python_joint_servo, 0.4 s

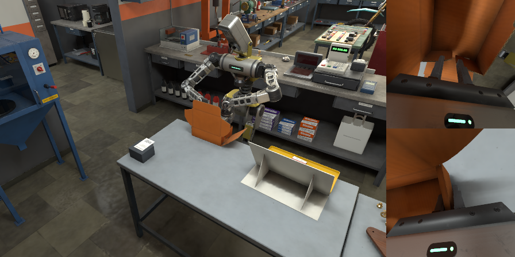R joints 44 30 -70 103 26 -79 63, 471 -92 823, 46 3 -89, 6 -100 0, 14. L joints 89 34 -109 103 80 -70 -14, 428 126 880, 7 1 -100, -100 -6 -7, 31. Torso joints 444. Base. Camera 1669 894 1883, -63 -53 -56, -63 78 -3
right.servo_j([0.760, 0.517, -1.219, 1.791, 0.458, -1.382, 1.102])
right.gripper.move(0.014)
left.servo_j([1.547, 0.597, -1.910, 1.806, 1.395, -1.216, -0.252])
left.gripper.move(0.031)
torso.move(0.444)
base.move(0.000, 0.000, 0.000)

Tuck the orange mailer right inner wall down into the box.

right.servo_j([0.748, 0.513, -1.229, 1.775, 0.431, -1.359, 1.110])
right.gripper.move(0.008)
left.servo_j([1.595, 0.715, -1.883, 1.906, 1.488, -1.252, -0.218])
left.gripper.move(0.026)
torso.move(0.446)
